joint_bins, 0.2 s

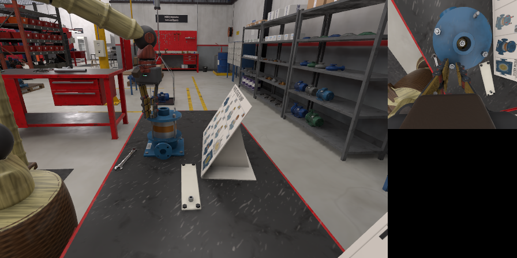R joints -27 -3 23 94 0 64 -41, 482 231 184, 1 1 -100, 93 -38 1, 20. Torso joints 48. Camera 552 -614 435, 11 93 -36, 99 -12 1

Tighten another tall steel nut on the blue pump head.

128 128 128 128 128 128 41 38 128
